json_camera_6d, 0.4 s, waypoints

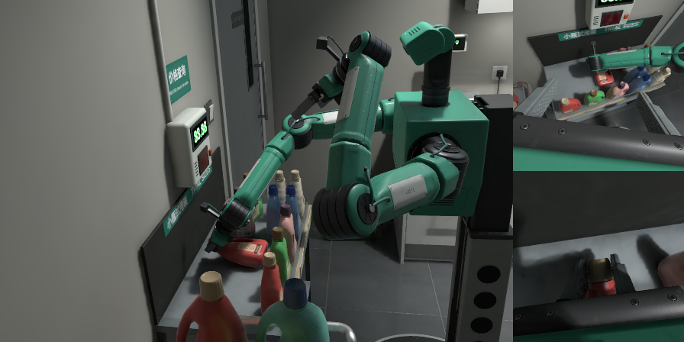R -158 252 1603, -45 58 69, 24 -66 71, 33. L 133 -155 1158, -54 48 69, 61 -34 72, 110. Base. Camera 1716, -7 -92 -38
{"right": {"position": [-0.158, 0.252, 1.603], "rotation": [-0.862, -0.482, -0.157, 0.240, -0.661, 0.711], "gripper": 0.033}, "left": {"position": [0.133, -0.155, 1.158], "rotation": [-0.580, -0.807, 0.112, 0.609, -0.338, 0.718], "gripper": 0.110}, "base": [0.000, 0.000, 0.000]}

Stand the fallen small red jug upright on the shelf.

{"right": {"position": [-0.143, 0.175, 1.566], "rotation": [-0.785, -0.614, -0.077, 0.398, -0.597, 0.696], "gripper": 0.030}, "left": {"position": [0.133, -0.156, 1.158], "rotation": [-0.580, -0.807, 0.113, 0.609, -0.336, 0.718], "gripper": 0.110}, "base": [0.000, 0.000, 0.000]}
